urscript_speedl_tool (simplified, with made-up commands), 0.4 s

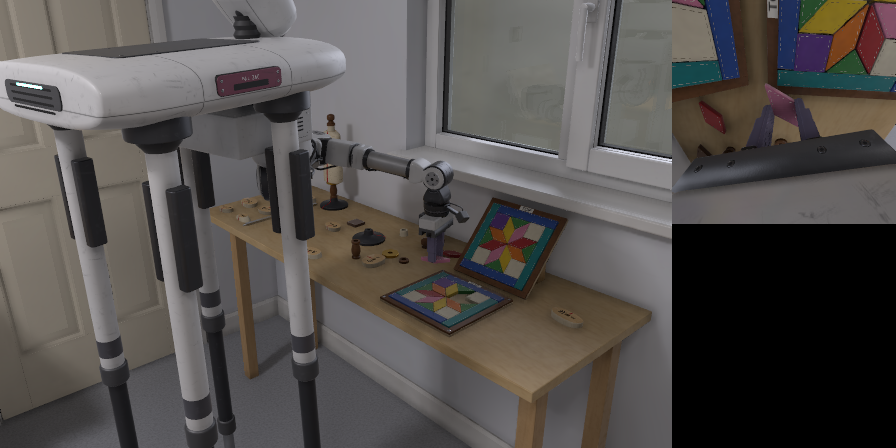R 244 678 1483, 0 100 1, -58 0 -81, 30. Base. Camera 741, -1 36 93, 100 4 0

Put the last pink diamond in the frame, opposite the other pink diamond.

speedl(in_tool([0.204, 0.169, 0.017, 0.00, 0.01, -0.91]), a=5)
rq_move(192)
set_base([0.000, 0.000, 0.000])
